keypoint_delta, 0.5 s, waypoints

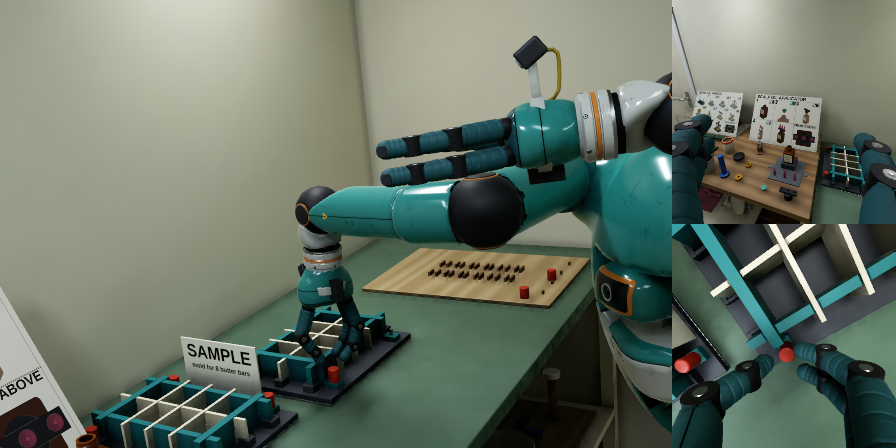R -70 522 1201, -5 100 3, 87 3 49, 19, tips 0 -18 145, 12 17 146, -12 19 146. L 51 134 734, -98 7 21, 21 8 97, 126, tips 0 75 145, 12 -74 147, -12 -74 147. Base. Camera 1394, -3 25 97, 99 11 0

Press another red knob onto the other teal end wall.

R557465555504502508520500490t500498500i500501500m500499500 L500500500 B500500500
